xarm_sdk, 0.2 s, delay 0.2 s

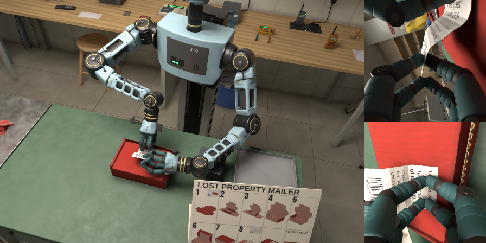R 470 -14 910, 52 10 -85, -84 -15 -53, 0, tips 18 -3 130, 19 6 131, -19 4 131, -19 -5 131. L 549 27 950, 30 -95 -5, 26 13 -96, 0, tips 18 4 131, 19 -7 130, -19 -6 130, -19 5 130. Base. Camera 1076 388 1882, -63 -25 -74, -42 91 5
right.set_servo_cartesian([469.5, -13.7, 909.9, -148.1, 0.1, -79.5])
right.set_gripper_position(0)
right.move_thumb(18.4, -3.0, 130.2)
right.move_index(18.6, 6.2, 130.5)
right.move_middle(-18.6, 4.0, 130.7)
right.move_ring(-18.6, -5.4, 130.8)
left.set_servo_cartesian([549.0, 26.6, 950.3, -93.0, 16.6, -163.3])
left.set_gripper_position(0)
left.move_thumb(18.2, 3.8, 130.5)
left.move_index(18.6, -7.4, 130.4)
left.move_middle(-18.6, -5.5, 129.8)
left.move_ring(-18.6, 5.4, 129.8)
base.move(0.0, 0.0, 0.0)

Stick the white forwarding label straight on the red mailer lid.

right.set_servo_cartesian([469.4, -14.1, 908.1, -148.2, 0.1, -79.5])
right.move_thumb(18.4, 20.4, 114.8)
right.move_index(18.6, -28.2, 104.9)
right.move_middle(-18.6, -30.5, 103.2)
right.move_ring(-18.6, 29.2, 104.1)
left.set_servo_cartesian([551.0, 39.3, 955.7, -93.0, 16.5, -163.3])
left.set_gripper_position(57)
left.move_thumb(18.1, 12.4, 130.7)
left.move_index(18.6, -14.8, 130.7)
left.move_middle(-18.6, -12.6, 130.2)
left.move_ring(-18.6, 12.2, 130.1)
base.move(0.1, -0.1, 0.0)
